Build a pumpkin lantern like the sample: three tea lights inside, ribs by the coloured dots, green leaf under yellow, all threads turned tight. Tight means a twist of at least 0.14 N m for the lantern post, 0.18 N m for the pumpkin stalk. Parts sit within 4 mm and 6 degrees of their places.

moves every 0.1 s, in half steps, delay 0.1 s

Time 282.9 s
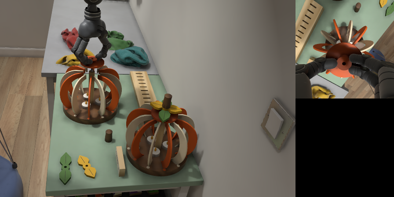C535 R462654520501600498424500435026t500471659i515519660m485520660e455525422

hold
R498504502
R498514502
R498526502
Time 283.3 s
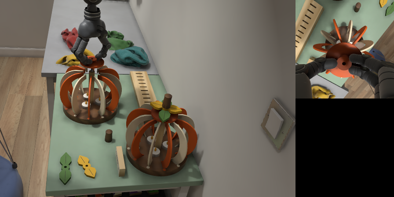C535 R462655520502600498424500435026t500471659i515519660m485520660e455525422

R498532502
R498534502
R498528502
R498518502
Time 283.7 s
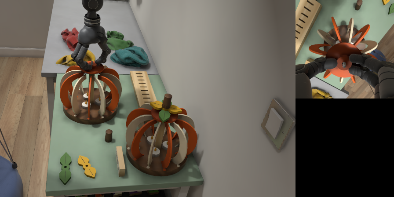C535 R462662520501600498424500435026t500471659i515519660m485520660e457530424

R498510502
hold
hold
Rt500502499i500498499m500498499
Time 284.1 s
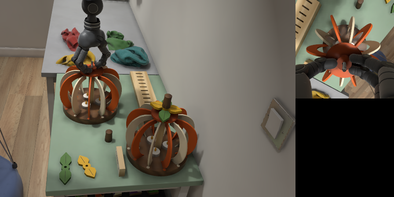C535 R462664520502600498424500435026t500471659i515519660m485520660e458532424

Rt500501500i500499500m500499500
Rt500498500i500502500m500502500
Rt500497500i500503500m500503500
Rt500495500i500505500m500505500
Rt500491502i500512500m500511501
Rt500490503i500516500m500515501
Rt500490504i500516500m500515501
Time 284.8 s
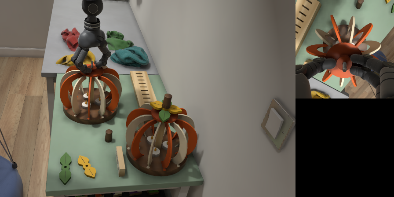C535 R462664520502600498424500435034t500467658i515524660m485524659e458532424

Ri500512499m500513500
Rt500494503
R498502502i500501500
R498500502i500495501m500502501
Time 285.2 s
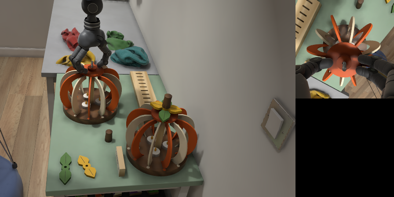C535 R462664520502600498424500435055t500461660i515539659m485538659e458532424

R498494502t500498502i500494501m500500501
R498484500m500498502e496490502
R496468498t500500501m500496501e491480495
R495450493500502500500t500503500i500499500m500495500e484470484
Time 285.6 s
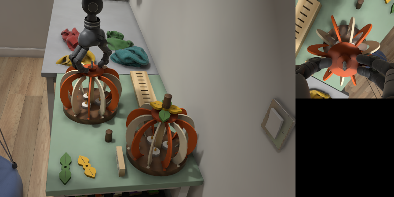C535 R462663520502600498424500435057t500458662i515536660m485540660e457531424

R494446479500506500500t500506497m500495499
R493454461500510500500
R490476436500516500500
R488500414500522500500
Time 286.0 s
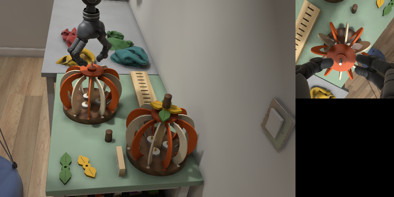C535 R461653515502600498421500438049t500463660i515534660m485535660e453525417

R488522398500526502500e470528400
R487536394500528502500e466534395
R485544391500528500500e462542395
R484546395500526500500e460548396
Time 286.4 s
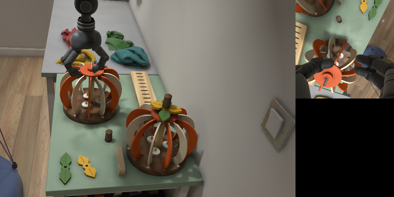C535 R459657494501600499411500454048t500464660i515534660m485534660e446529396

R484550395500526500500e456552398
R486554398500526500500e453554404
R486560402500526500500e450558409
R488562402500526500500e446560413
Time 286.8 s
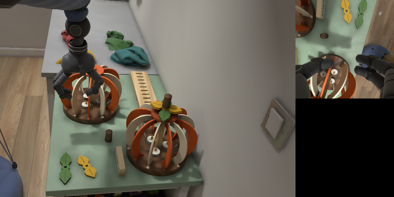C535 R456666474501600499405500470048t500464660i515534660m485534660e437539375

R487562404500524500500e443562419
R487562404500524500500e437558418
R487564406500524500500e435556424
R487566408500524500500e432556427
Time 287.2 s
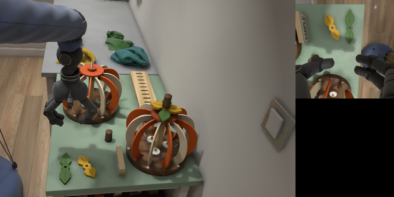C535 R454682450500600500400500490048t500464660i515534660m485534660e424551357

R489564420500520498500e437564438
R493558439498516498500e446570445
R493548459498512498500e462570465
R495536477e476550479
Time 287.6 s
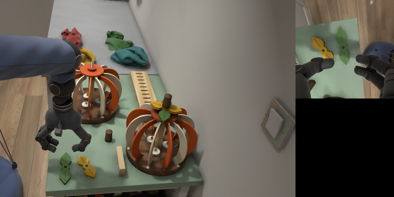C535 R452695434500600501400500504048t500464660i515534660m485534660e412564344

R499520492
R498506500500500500500
hold
hold
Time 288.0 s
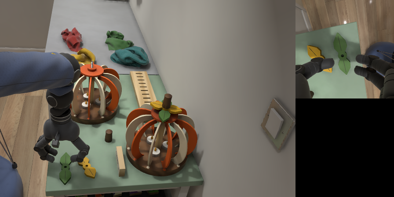C535 R451702429500600500400500508048t500464660i515534660m485534660e409571341

hold
R500504500e502496500
R500512500
R498526500e502518500
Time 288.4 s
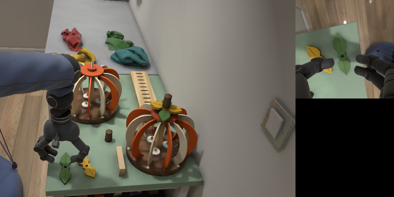C535 R451703429500600500400500508048t500464660i515534660m485534660e409570341

R498536500
R498536498e497536496
R498530500e498528498
R496520502
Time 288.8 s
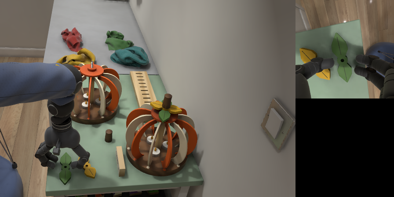C535 R451711429500600500400500508048t500464660i515534660m485534660e411575342

R498508502
R498502502
Rt500500499
Rt500500501i500499500m500499500
Rt500503501i500497500m500497500
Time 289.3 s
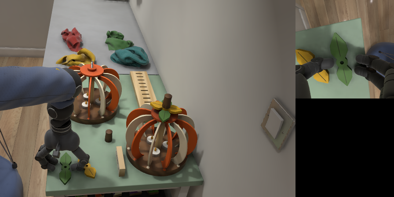C535 R451713429500600500400500508047t500464659i515534660m485534660e411576342

Rt500503500i500496501m500496501
Rt500504500i500496501m500495501
Rt500506499i500495500m500495500
Ri500495500m500495500
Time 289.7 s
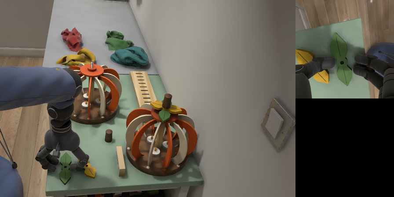C535 R451713429500600500400500508042t500466659i515531660m485531660e411577342

Rt500505500i500495500m500495500
Ri500496500m500495500
Ri500496500m500495500
R498498502t500502500i500496501m500495501
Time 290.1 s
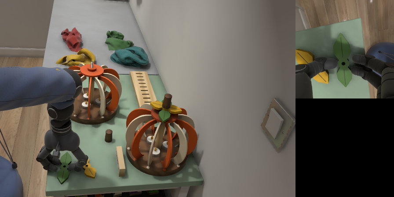C535 R451713429500600500400500508031t500472659i515526659m485525660e411577342

Rt500503500i500496501m500495501
Rt500504500i500496500m500495500
Rt500499500i500495500m500499500
Rt500502498i500498499m500498499
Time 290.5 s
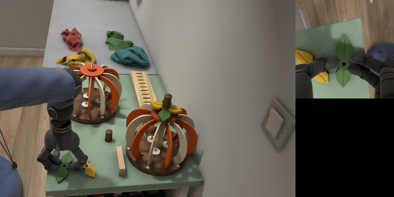C535 R451713429500600500400500508025t500474659i515522660m485521661e411577342

Rt500506497i500496498m500495498
Rt500510495i500495497m500493496
hold
Rt500509496i500493497m500491496
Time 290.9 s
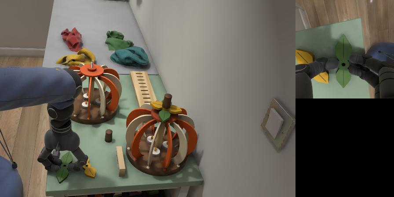C535 R451713429500600500400500508023t500475658i515520660m485520660e411577342

R498496502
hold
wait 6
R498496500
R498492500
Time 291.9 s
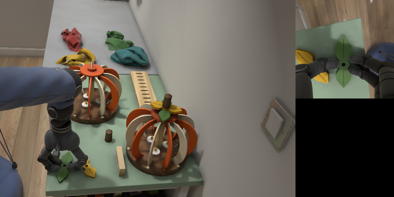C535 R451713429500600500400500508023t500475658i515520660m485520660e411577342

R498488502
R498478504
R499466506500498500500
R500450514500486500500
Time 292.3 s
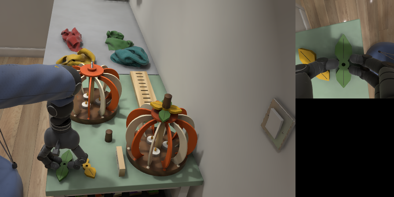C535 R451711429500600500400500508023t500475658i515520660m485520660e410576342

R505434529498470500500
R508422549498450500500e529466524
R512416568498434500500e546454538
R515414578498420500500e555452549
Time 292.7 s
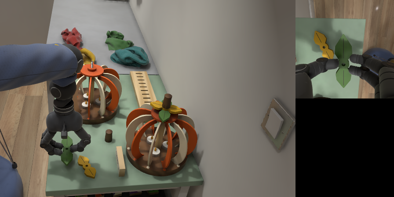C535 R453696437501600500402501480023t500475658i515520660m485520660e413571344

R516416585498412500500e560450558
R518418589500408500500e557452561
R518418589500408502500e553448561
R517422591500408502500e553450565
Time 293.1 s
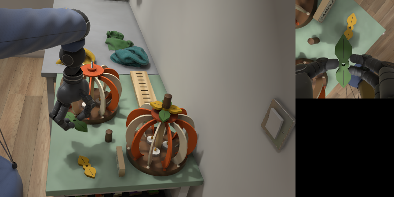C535 R457678455501600500434500425023t500475658i515520660m485520660e426559356

R517428593498404500500e552448569
R517438593500402500500e549452574
R519448595500400500500e547458576
R519458597500400500500e547464582
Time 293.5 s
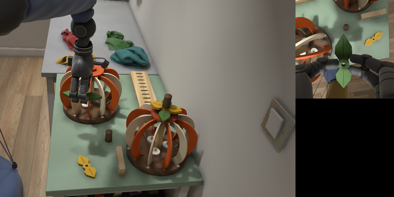C535 R461665472500600500491500400023t500475658i515520660m485520660e438547372

R520464599500398500500e546468588
R520466601500396500500e542468588
R518470599500398500500e536462589
R516472588500408498500e522440587
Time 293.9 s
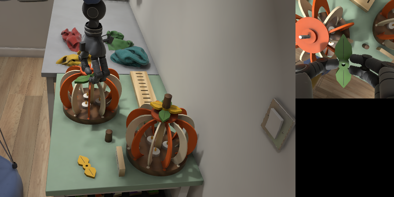C535 R466657495500600499569500428023t500475658i515520660m485520660e448539392

R513474572500424498500e512442572
R508480551502444500500e506466547
R504488533502464500500e505490525
R502494514
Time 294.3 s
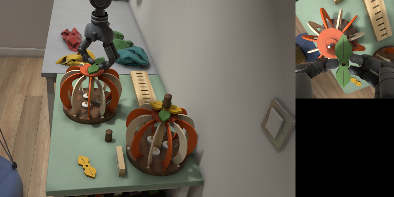C535 R469653509500600500596500470023t500475658i515520660m485520660e452528409

R499496506
R498496504500500500500
hold
hold
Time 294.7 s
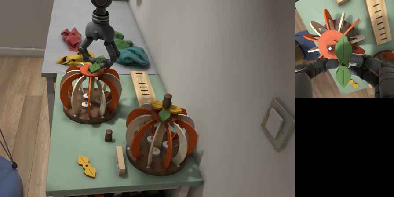C535 R470652510500600500597500475023t500475658i515520660m485520660e452527411

R491498511500502498500
R483500522500504498500
R473500537498506500500
R468500545498508500500
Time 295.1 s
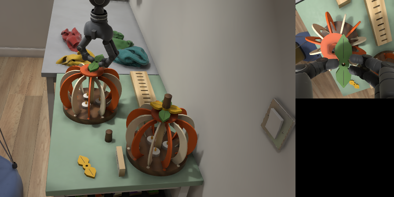C535 R468653513501600500596499472023t500475658i515520660m485520660e453527413

R473500539498506500500
R481500526t500508497
R490500513500502500500
R496502503
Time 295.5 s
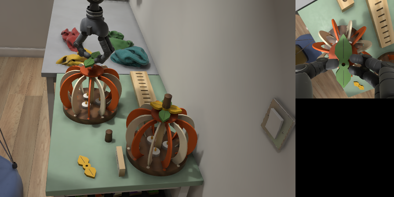C535 R463653520501600499595499469023t500475658i515520660m485520660e455527421

R498506500
R498508502
R498506504
R498504502
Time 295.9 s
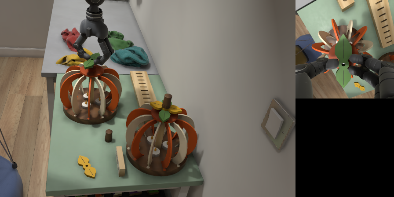C535 R463655520501600499595499469023t500475658i515520660m485520660e456528421

R498502502
hold
hold
R498504502
R498512502
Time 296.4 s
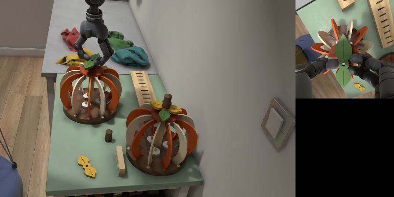C535 R463656520501600499595499469023t500475658i515520660m485520660e456529421

R498522502
R498524502
R498518502
R498508502
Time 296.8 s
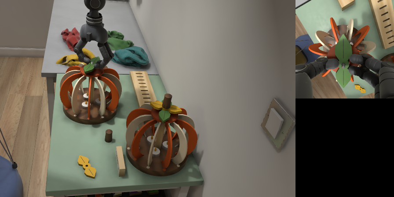C535 R463660520500600499595499469023t500475658i515520660m485520660e457532422

hold
hold
hold
Rt500504499i500496499m500495498
Rt500500499i500499500m500499500
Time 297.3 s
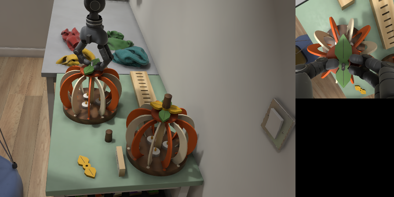C535 R463662520501600499595499469023t500475658i515520660m485520660e458533422

Rt500498500i500502500m500502500
Rt500497500i500503500m500503500
Rt500496500i500505500m500505500
Rt500493500i500509500m500509500
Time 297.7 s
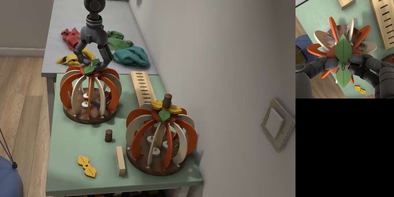C535 R463662520501600499595499469026t500473658i515522660m485522660e458533422

Ri500509500m500509500
hold
hold
Rt500500501
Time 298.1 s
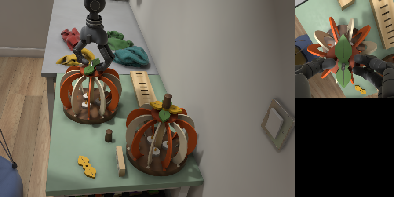C535 R463662520501600499595499469040t500467658i515530660m485530660e458533422

hold
Rt500501500
R498496502
R498494502
R498486500e496490498
R496474500
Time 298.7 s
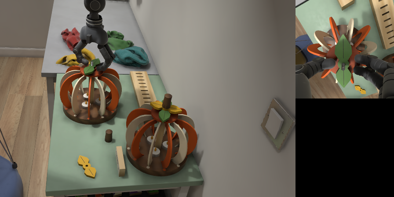C535 R463661520501600499595499469042t500467659i515532660m485532660e458532422

R497464490500510500500
R499462472500522500500
R502468446500538500500
R506480420500556500500
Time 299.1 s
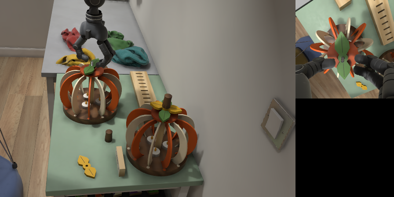C535 R463655517501600499592499461042t500467659i515532660m485532660e455528418

R506496400500572500500e466518397
R507512388500582500500e461528389
R506522384500584500500e457538386
R508532384500584500500e455546390
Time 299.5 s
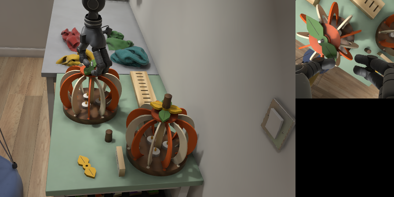C535 R465654497500600499563499422042t500467659i515532660m485532660e448531397

R507540392500580500500e456550400
R507552394500578500500e455556408
R506558402500572500500e456558416
R505568404500570500500e455560422
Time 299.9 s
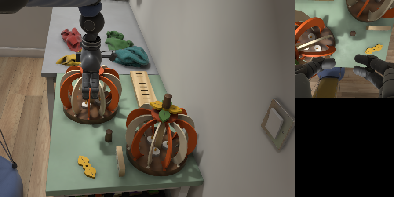C535 R467663473500600500507500400042t500467659i515532660m485532660e438541375

R505574406498568500500
R507578410498566498500
R507580412500566498500
R504578414500564498500e454554446
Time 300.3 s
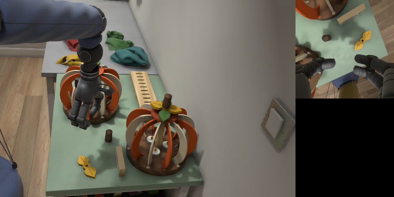C535 R468679452499600500457500409042t500467659i515532660m485532660e429554360

R503576422500558498500e459546455
R504568436498546498500
R503554456498532498500
R501538474500520500500
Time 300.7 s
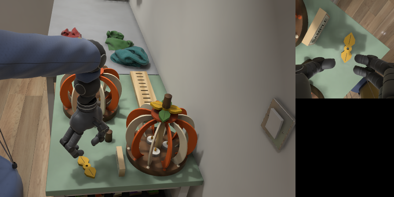C535 R469694437500600501427500432042t500467659i515532660m485532660e421564351

R499520488500510500500
hold
hold
hold
